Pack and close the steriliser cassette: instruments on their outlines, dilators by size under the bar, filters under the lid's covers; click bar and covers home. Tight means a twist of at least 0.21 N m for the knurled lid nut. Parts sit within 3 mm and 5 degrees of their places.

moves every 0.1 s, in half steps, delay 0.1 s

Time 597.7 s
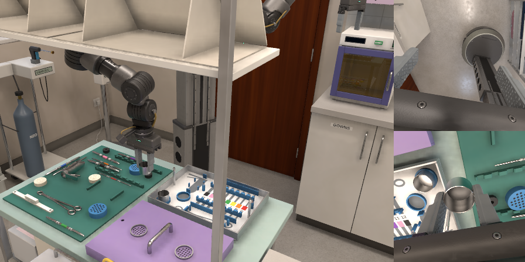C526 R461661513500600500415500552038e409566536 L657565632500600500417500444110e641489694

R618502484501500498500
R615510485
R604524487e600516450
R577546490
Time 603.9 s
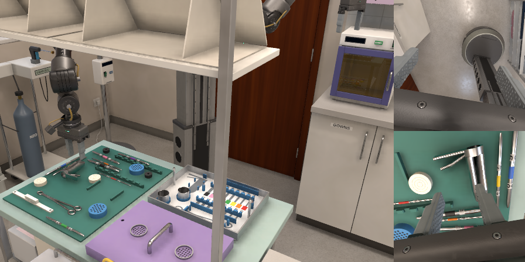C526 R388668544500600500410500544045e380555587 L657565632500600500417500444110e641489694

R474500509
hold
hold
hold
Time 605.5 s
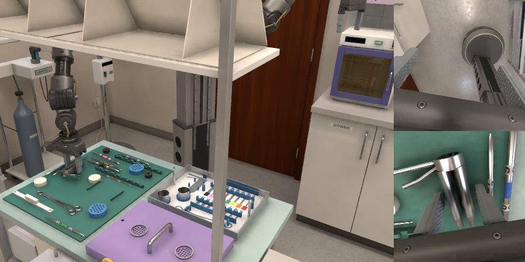C526 R383686549500600500411500545045e381563581 L657565632500600500417500444110e641489694

hold
hold
hold
hold
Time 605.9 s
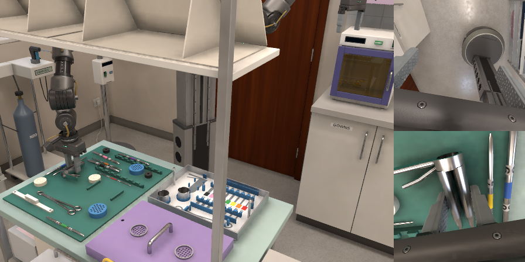C526 R383686549500600500411500545031e381563581 L657565632500600500417500444110e641489694

hold
R500482500
R500462500
R500432500
R506412502500496500500e491452545
R529404496500478500500e493450542
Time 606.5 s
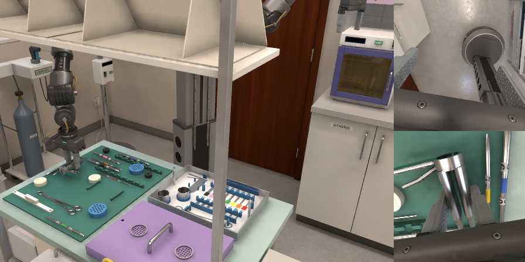C526 R383680548500600500411500545031e380560585 L657565632500600500417500444110e641489694

R557414491500458500500e499458519
R585446486500440500500e504476491
R600476482501428498500e509492462
R607498479501424498500e512510447
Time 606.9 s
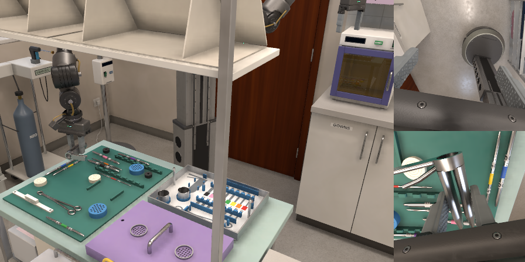C526 R392664547499600500403499523031e379551589 L657564632500600500417500444110e641489694

R607500479501422498500
R605500482500424500500
R605498485500424500500
R605498485500424500500
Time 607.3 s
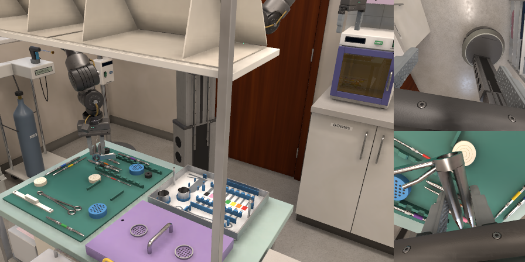C526 R412664543500600500404500473031e382553578 L657565632500600500417500444110e640490694

R607498482500422500500
R606500481500424500500
R606500481501424498500
R605500482501424498500
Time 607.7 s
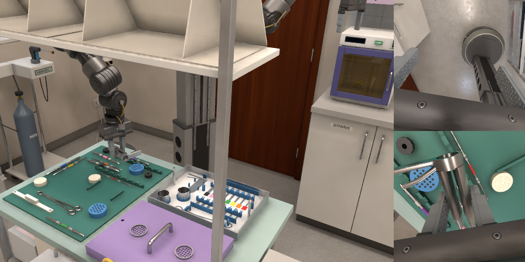C526 R431664540500600500429499430031e388558563 L658565632500600500417500444110e641489694

R605498482501424498500
R606498483498424499500
R607498482498424499500e577532412
R605500482500424500500
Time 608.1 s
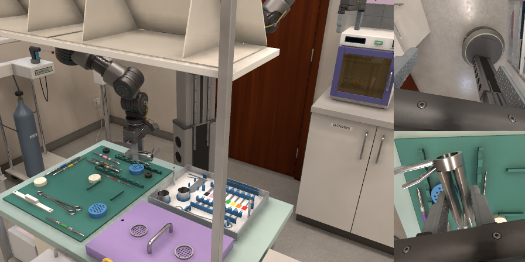C526 R451664536500600500471500404031e398566547 L657565632500600500417500444110e641489694

R604498479500424500500
R603500484500424500500
R606498483500424500500
R603500484500424500500e607512436
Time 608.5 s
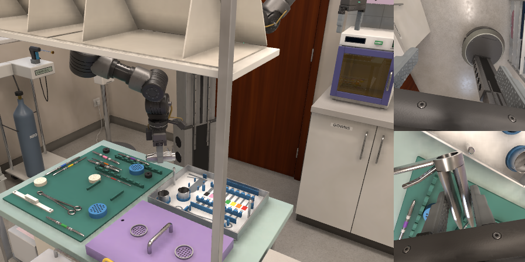C526 R471664533500600500522500402031e415571531 L658565632500600500417500444110e641489694

R605500482500424500500e611502441
R605506482498424499500e614494447
R599518483500428500500e610498457
R577546487500444500500e587518472
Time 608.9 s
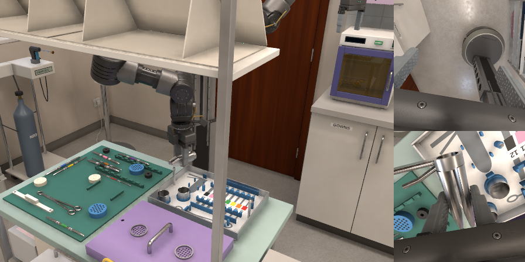C526 R491664529500600500566500425031e436573520 L657565632500600500417500444110e641489694

R549566492500464500500e558532486
R518568498
R504552498
R497528501499500497500
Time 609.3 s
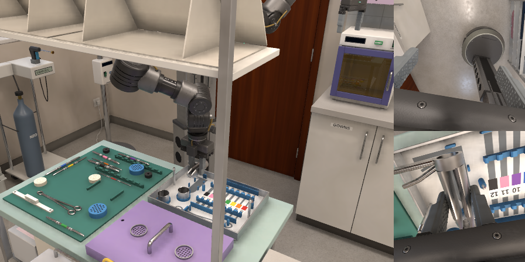C526 R503675527499600500584501446031e450577516 L658565632500600500417500444110e641489694

hold
hold
hold
hold
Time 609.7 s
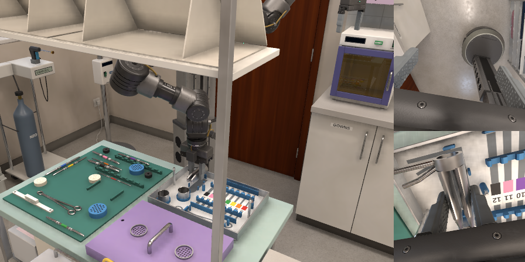C526 R502678527501600500585499447031e450580516 L657565632500600500417500444110e641489694

R500508500
R497518501
R497526501
R498526499
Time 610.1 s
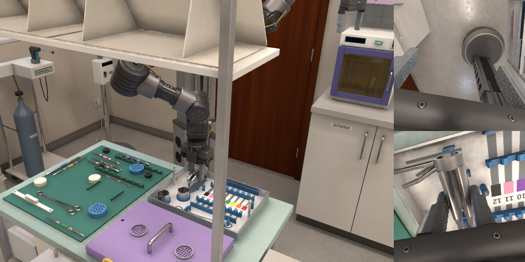C526 R502680527501600500584500446031e450581517 L658565632500600500417500444110e641489694

R500524500
R502522501
R502516501
R502512501
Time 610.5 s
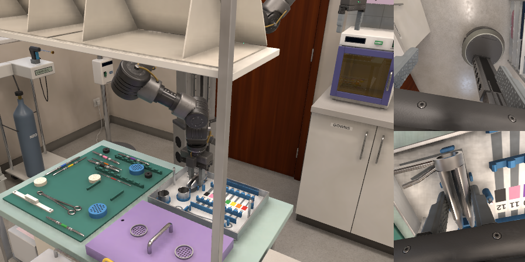C526 R502685527501600500584500446031e450583517 L658565632500600500417500444110e641489694

hold
hold
hold
R498500499500500500510
R498500499502500501507
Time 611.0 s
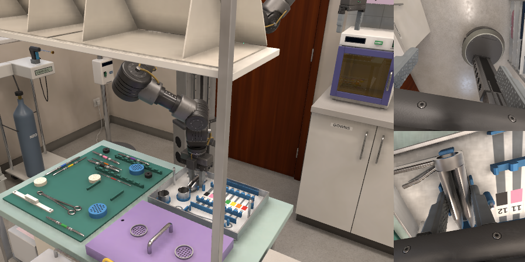C526 R502686527501600500584500446031e451585517 L658565632500600500417500444110e641489694

hold
R500500500500500500500
hold
hold
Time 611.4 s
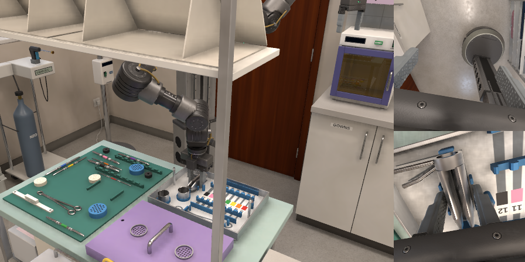C526 R502686527500600500584500447038e451584517 L658565632500600500417500444110e641489694

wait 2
R499484502
R499464502
R500434500
R496416499500504500500
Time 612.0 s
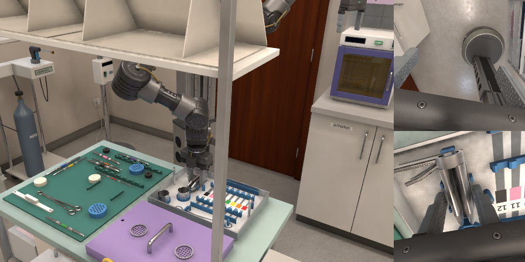C526 R502684527500600500584500446038e450583517 L658565632500600500417500444110e641489694

R476412496500524500500
R454424493502548501500
R436452490502566501500
R427478489502572501500
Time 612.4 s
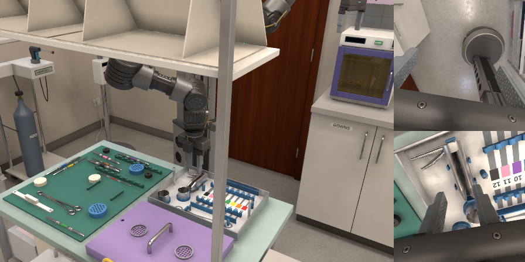C526 R498668527501600500576499435038e443574517 L658565632500600500417500444110e641489694

R425496489500574500500e429486529
R427500489500574500500
R429502487500576500500
R427502489502576501500
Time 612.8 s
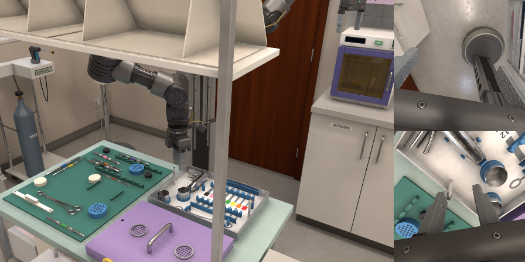C526 R485665525501600500538500407038e430571522 L657565632500600500417500444110e641489694

R427502489499576502500
R427500489499574502500
R429502487500574500500
R427502486500576500500
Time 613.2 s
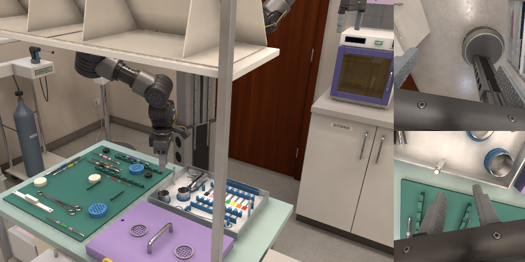C526 R471666522500600500489500401038e417570530 L658565632500600500417500444110e641489694

R426502488500576500500
R427502489500574500500
R429500490500574500500
R429500487500574500500
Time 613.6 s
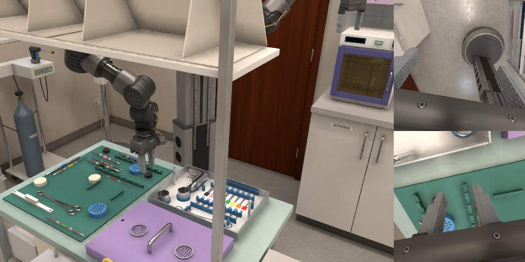C526 R457666520500600500443500418038e407568538 L658565632500600500417500444110e641489694

R426502488500576500500
R427502489500576500500
R427502489499576502500
R427500489499574502500
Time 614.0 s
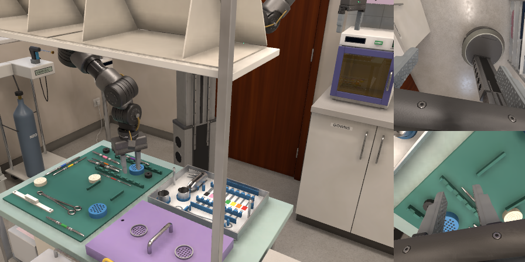C526 R444667518500600500410500456038e399565546 L658565632500600500417500444110e641489694

R426502488500574500500
R426500488500574500497
R427502489500576500500
R429500487500574500500e483496527
